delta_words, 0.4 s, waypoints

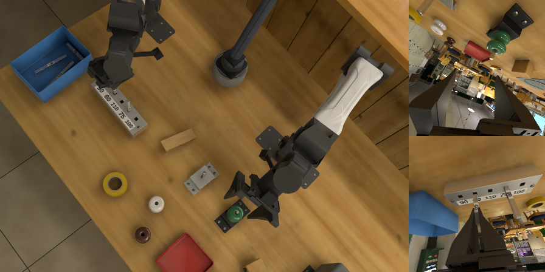R -111 1071 490, -38 87 -32, 65 0 -76, 7. L 210 1031 170, -59 61 -53, 79 27 -55, 75. Camera 1150, 11 94 31, 99 -12 0

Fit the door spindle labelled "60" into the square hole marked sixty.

R down 6 near 1 tipaway 0 close 7
